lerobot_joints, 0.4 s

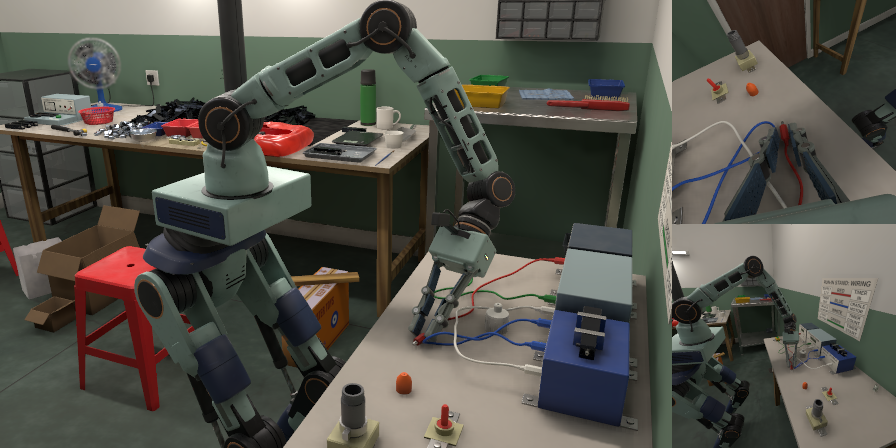R joints -22 55 -7 96 136 -61 -32, 502 -57 805, -8 -74 -67, -99 12 -2, 20. Torso joints 328. Camera 906 -906 1359, -53 77 -36, 83 56 -2
{"j1.pos": -22.1, "j2.pos": 55.5, "j3.pos": -7.1, "j4.pos": 95.5, "j5.pos": 135.8, "j6.pos": -60.5, "j7.pos": -32.1, "grip.pos": 14, "t1.pos": 328.4}

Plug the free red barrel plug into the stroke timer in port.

{"j1.pos": -22.0, "j2.pos": 55.6, "j3.pos": -7.0, "j4.pos": 95.3, "j5.pos": 136.0, "j6.pos": -60.8, "j7.pos": -32.1, "grip.pos": 0, "t1.pos": 328.4}
